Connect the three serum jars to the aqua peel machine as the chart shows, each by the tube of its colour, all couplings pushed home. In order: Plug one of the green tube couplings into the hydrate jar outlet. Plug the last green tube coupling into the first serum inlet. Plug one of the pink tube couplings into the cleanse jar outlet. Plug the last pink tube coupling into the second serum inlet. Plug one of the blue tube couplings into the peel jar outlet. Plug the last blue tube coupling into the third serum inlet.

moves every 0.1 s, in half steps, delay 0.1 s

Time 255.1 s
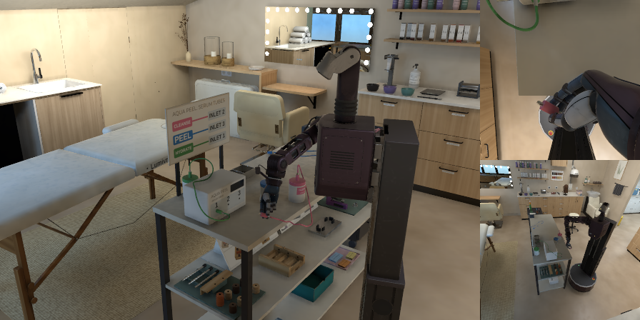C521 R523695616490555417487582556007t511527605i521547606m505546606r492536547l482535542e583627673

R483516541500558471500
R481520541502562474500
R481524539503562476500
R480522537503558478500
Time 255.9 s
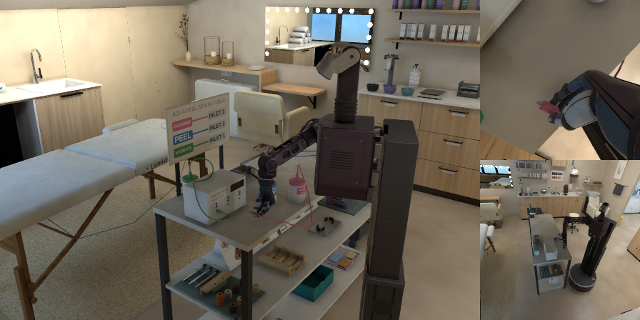C521 R516702630455563437547577543007t511526605i521547606m506546606r492536547l482535542e580629673

hold
hold
R500498498500500500500
hold
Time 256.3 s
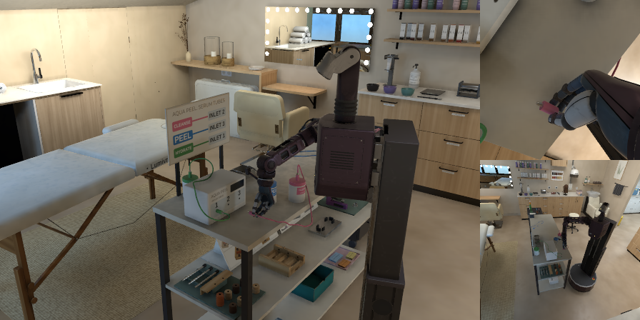C521 R515702631453564440550576542008t511526605i521547606m505546606r492536547l482535542e580630673

R496500501
R489500506500502498500
R474500515498506498500
R460498526497508497500
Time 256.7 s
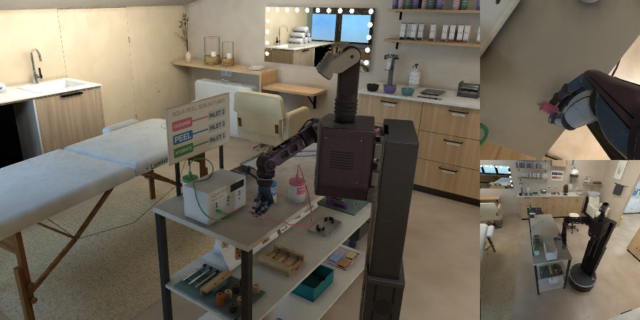C521 R514702632453564440551576541008t511526605i521546606m505546606r492536547l482535542e578630672

R457498528497508497500
R466498523498506498500
R479498514500504498500
hold
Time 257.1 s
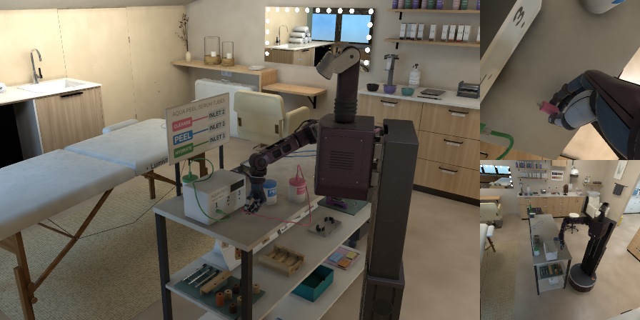C521 R507702637451564441554576537008t511526605i521546606m505546606r492536547l482535542e575632671

hold
hold
R500500498
hold
R492500507
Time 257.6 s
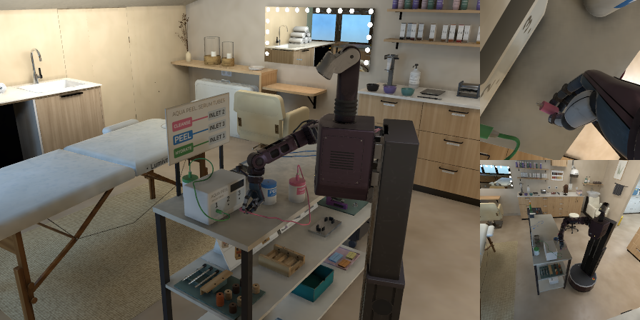C521 R506702638451564441554575537008t511526605i521546606m505546606r492536547l482535542e574632671

R477500520502500502500
R465502531503500505500
R458502534505500507500
R463500529
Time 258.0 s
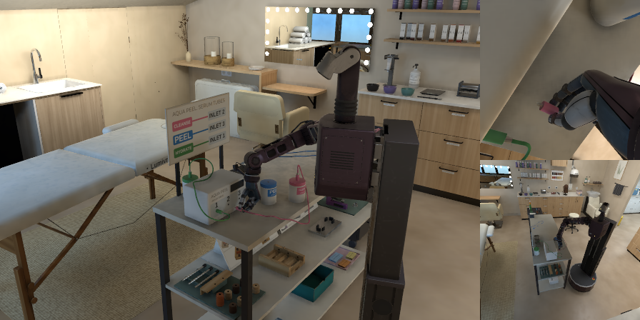C521 R499703644449564442552576539008t511526605i521546606m505546606r492536547l482535542e571633671

R473500521
R483500513502500500500
R488498508
R491498504
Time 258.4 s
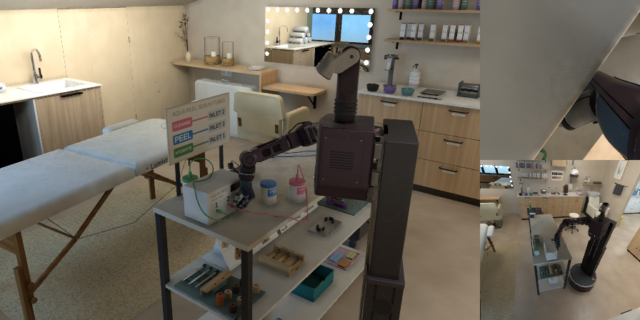C521 R496703647449564443552576539008t511526605i521546606m505546606r492536547l482535542e569633670

R491498504
R491496504
R489496506t504519494m499491496
R489496504t505521493i497490496m499490495
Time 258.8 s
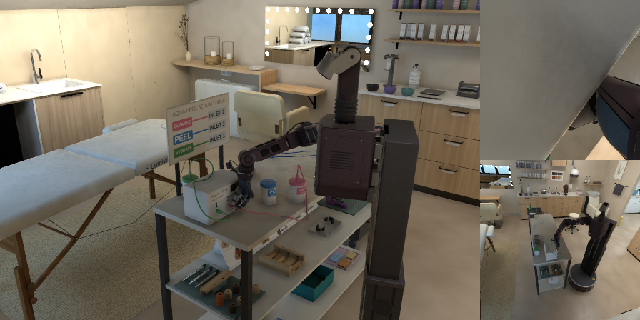C521 R494702648449564443552576539008t509526605i521547606m505547606r492536547l482535542e567634669

Rt505522492i497488495m500489494
R493496503t506523491m500488494
hold
Ri496488495
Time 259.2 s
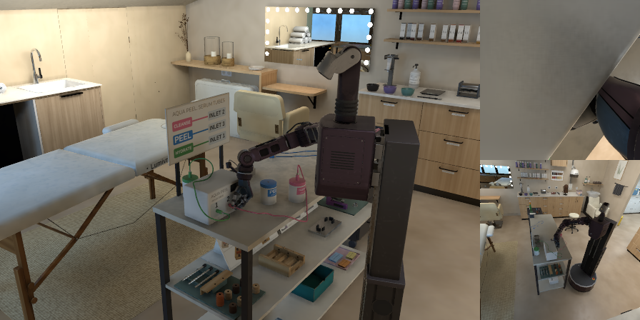C521 R494702648450564443552576539007t509527605i522546606m505547606r492536547l482535542e567634669

R491496502
R479494510
R468490516
R473490511
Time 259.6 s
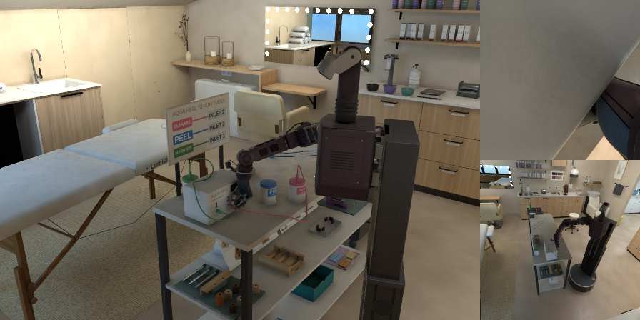C521 R493702649450565442552576539007t508528604i521547606m505548607r492536547l482535542e565634669

R483492504
R489494502
hold
hold
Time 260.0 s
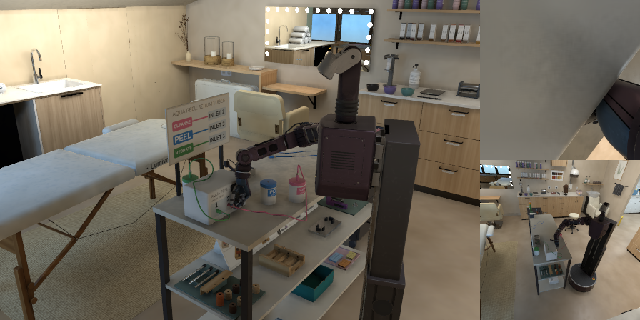C521 R492702649450565442552576539007t509528604i522548606m504548607r492536547l482535542e565634669

R496498499t504516495i497490496m500490495
R503500497t501506499i499496499m500496499
R503500497t500499500i500501500m500501500
Rt500497500i500503500m500504500
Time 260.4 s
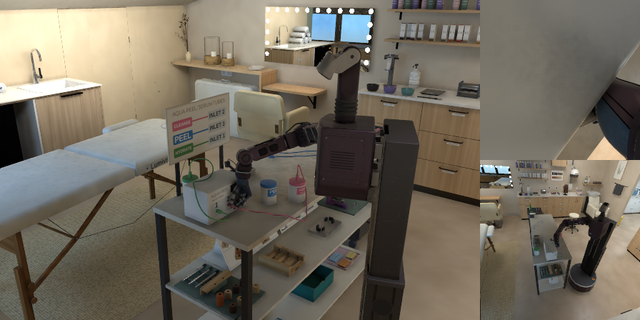C521 R493702649449564443552576539009t509527605i522549607m505548607r492536547l482535542e566634669

Rt500496500i500505500m499506500
R504498499t502490500i500514499m500512499r500498502l500499503
R512490503t503493500i499509499m500509499r500499503
R523480507t503497500i498505499m501505499r500498506l500498505
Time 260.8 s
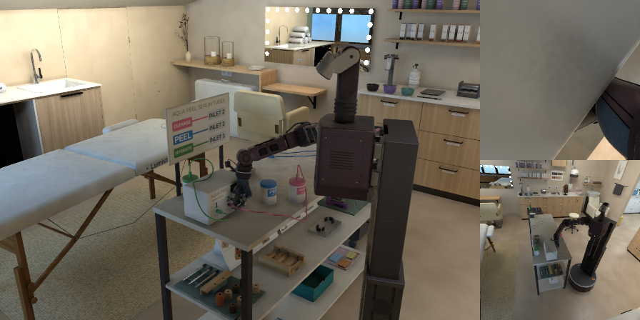C521 R494701649449564443552576539027t510519605i522559606m504559606r492535549l482534544e567633670

R549470502t502501500r500499504l500499502
R571466495i499499500m501499500
R574468487i500499500r500500502l501500501
R561476484
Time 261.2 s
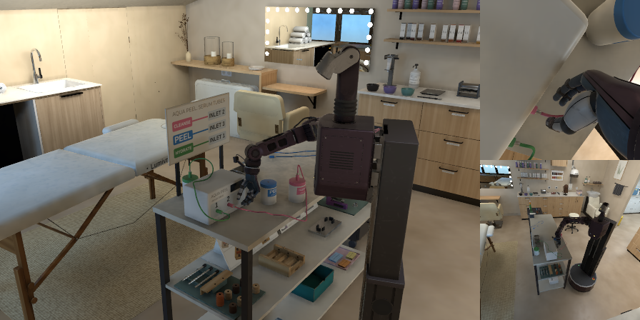C521 R505695649449564443551576539026t512520605i520559606m505559606r492534553l482533547e578627673

R535488487
Rr500500502l500500501
Rl500500501
Rl500500501
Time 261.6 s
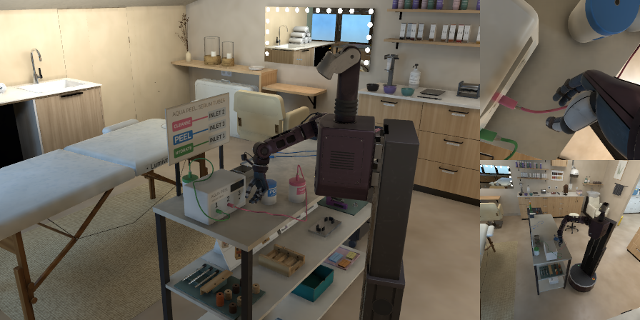C521 R510694647449564443552576539026t512520605i520559606m506559606r492534555l482533549e582625674

Rl500500502
R503488503502494502500
R510470510502484509500
R520442523505468515500
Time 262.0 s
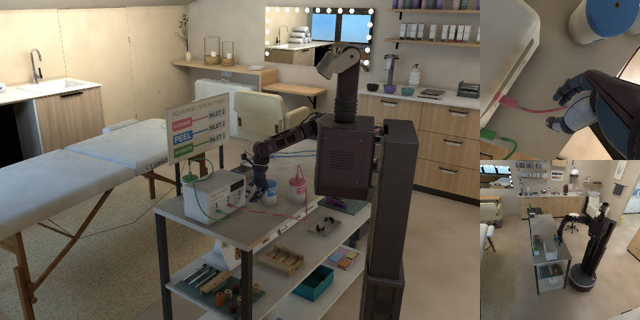C521 R510692648450564441548577542026t512520605i520559606m506559606r492534556l482533550e584623674

R529412535510450522500
R536390544513438527500
R539382547512434531500
R534396540511440527500
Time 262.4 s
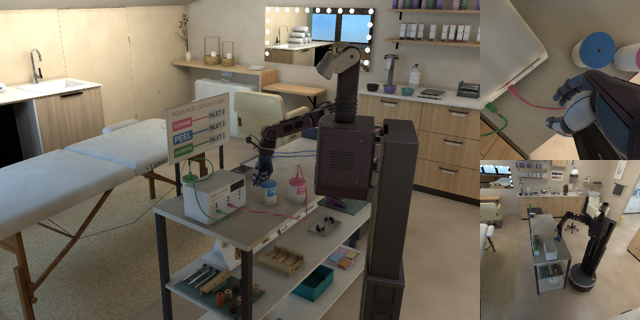C521 R517672656464561429515579560026t512520605i520559606m506559606r492534556l482533550e596610675

R524420530508454520500
R513450517505472513500
R505478507503488507500
hold
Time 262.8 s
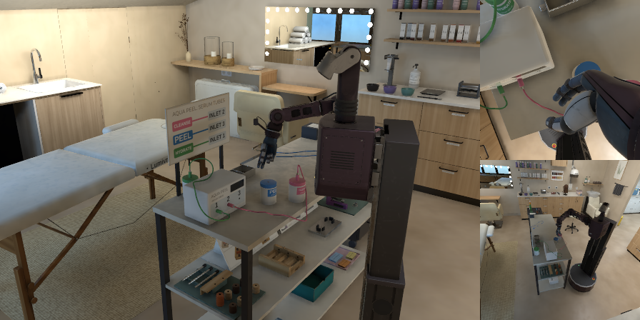C521 R521661661474561425492576565026t512520605i520559606m506559606r492534556l482533550e602604674

hold
hold
R496500501502498500500
R490496510507494504500
R479492522514488509500
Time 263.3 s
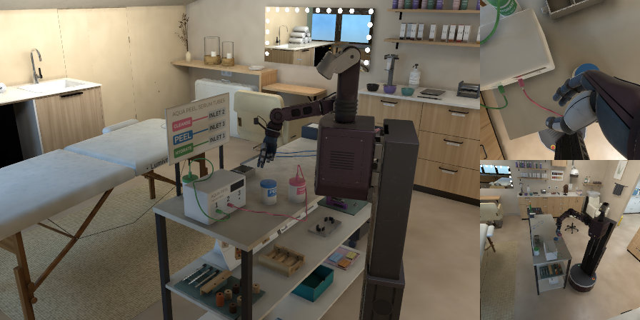C521 R520660662475563426489574567026t512520605i520559606m506559606r492534556l482533550e602605674

R470488536526482514500
R461482551535476518500
R454476564543472519500
R449470577549470521500
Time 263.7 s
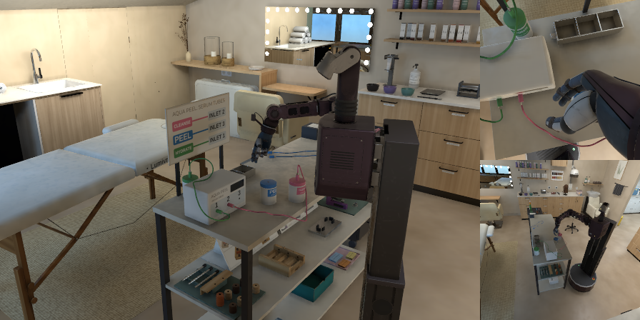C521 R514658672478574437472557577026t512520605i520559606m506559606r492534556l482533550e598607675

R448466591555470520500e473520502
R452460602561472519500
R464458613567474514500
R479458626570480509500
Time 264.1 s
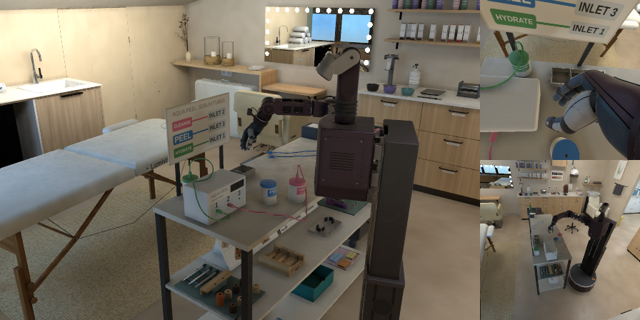C521 R505651693478591466451520585026t512520605i520559606m506559606r492534556l482533550e593610676

R502462635567486500500
R529470643567494492500
R557482645563500485500
R586496641556506475500
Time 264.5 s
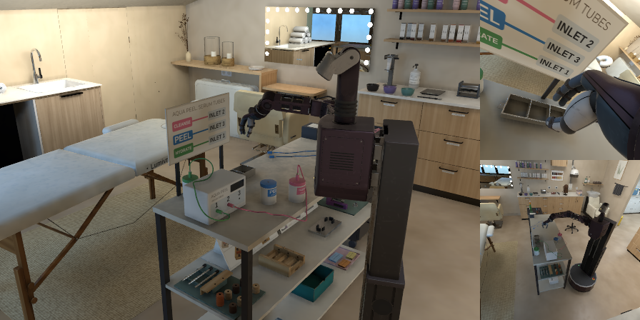C521 R509645722483598507445485582026t512520605i520559606m506559606r492534556l482533550e593610676

R614510635548512467500
R640522622539518459500e528482496
R656532605530520455500
R666538586523522452500
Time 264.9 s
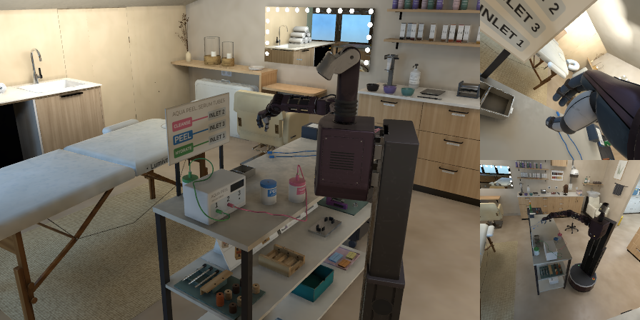C521 R535649748510594533448476582026t512520605i520559606m506559606r492534556l482533550e598607675

R664540566516520452500
R654540545509520457500
R635536529504516462500
R611530516501514467500
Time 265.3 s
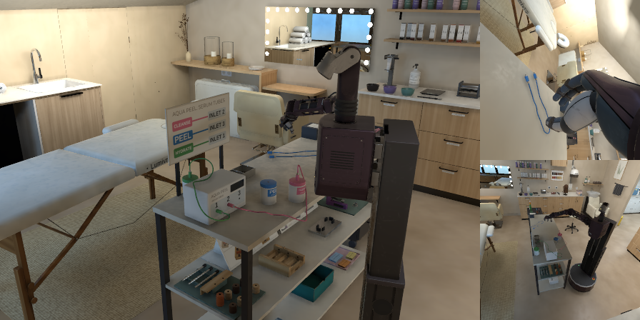C521 R566657759540584537452485587026t512520605i520559606m506559606r492534556l482533550e603604674

R582520507499510475500
R551512503497508485500
R523504499
R505500497
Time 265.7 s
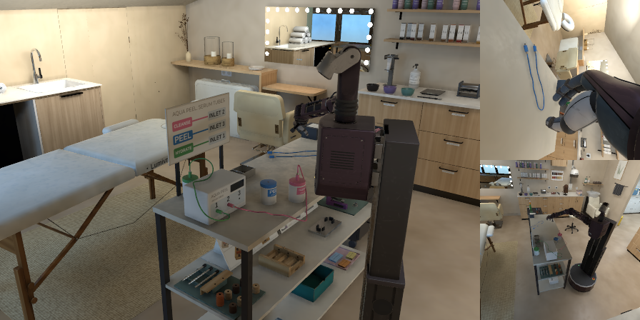C521 R578660760552579533456492589026t512520605i520559606m506559606r492534556l482533550e604603674

hold
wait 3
R499496496
hold
hold
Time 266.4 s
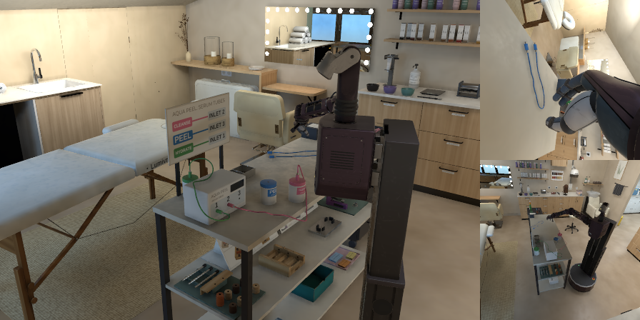C521 R578660760552579533456492589026t512520605i520559606m506559606r492534556l482533550e604603673

hold
hold
B498498502
B494493507
B490487512
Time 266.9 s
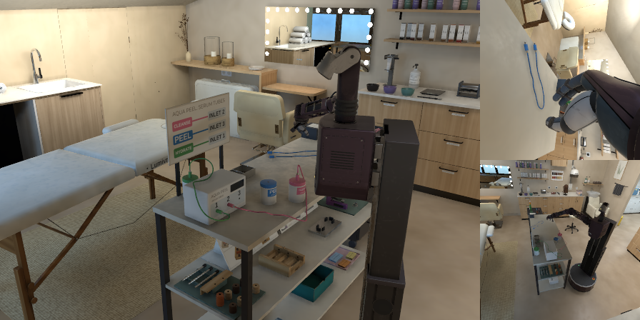C521 R577659760552579534455492589026t512520605i520559606m506559606r492534556l482533550e604603674

B485482517
B481477522
B477472527
B474467531
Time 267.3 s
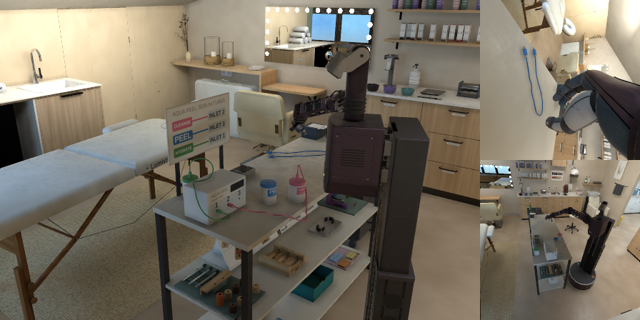C521 R574660767549579537450492586026t512520605i520559606m506559606r492534556l482533550e606603682

B471463535
B467458540
B464454544
R502500500 B462451546
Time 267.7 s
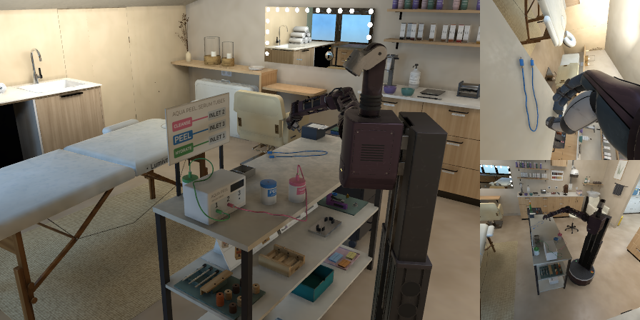C521 R568660777545579542440492579026t512520605i520559606m506559606r492534556l482533550e609603697

B461449548
B459446551
B457444553
B456443554
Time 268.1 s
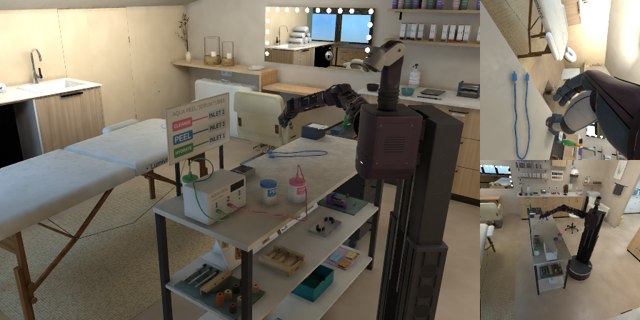C521 R557659789538579549428492569026t512520605i520559606m506559606r492534556l482533550e610603717

B456443554
B456441555
B455441555
B456443554
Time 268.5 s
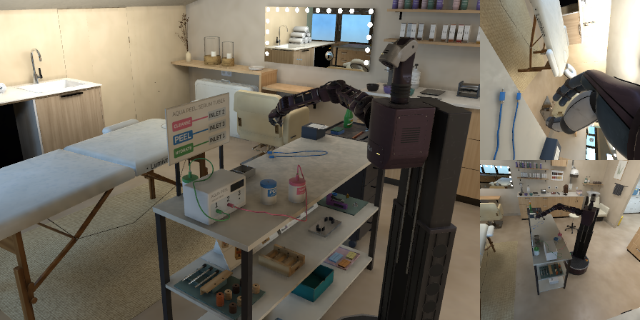C521 R544659801529579554418492557026t512520605i520559606m506559606r492534556l482533550e608603738

B458445551
B459446550
B461449548
B463452546
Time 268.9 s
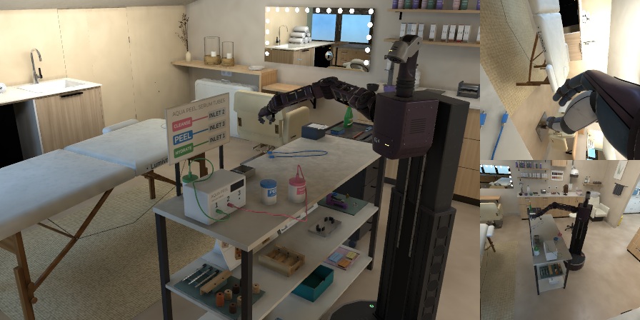C521 R530660809521579558410492544026t512520605i520559606m506559606r492534556l482533550e603603756

B465455542
B468459539
B471464535
B475469530
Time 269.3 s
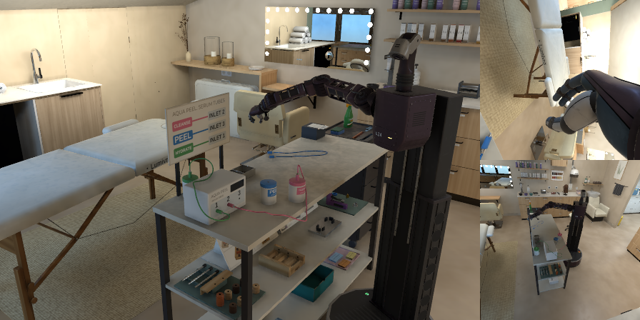C521 R517660815513579560406492532026t512520605i520559606m506559606r492534556l482533550e597603770

B478473526
B482478521
B486483516
B491489510
